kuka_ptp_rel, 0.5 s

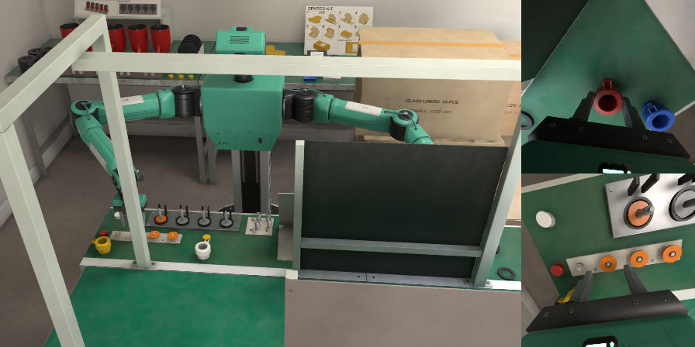R joints 101 61 -112 106 -88 77 -136, 558 -355 68, 0 -1 -100, -1 100 -1, 58. L joints 89 74 -101 59 -84 79 -71, 547 749 43, 0 0 -100, -82 -57 0, 52. Torso joints 486. Base. Camera 1988 274 1293, -82 -9 -56, -10 100 -2

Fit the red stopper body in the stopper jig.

R: PTP_REL {A1 -1.16, A2 -0.22, A3 -0.20, A4 -0.33, A5 -0.77, A6 -1.05, A7 0.07}
L: GRIP(41.8)
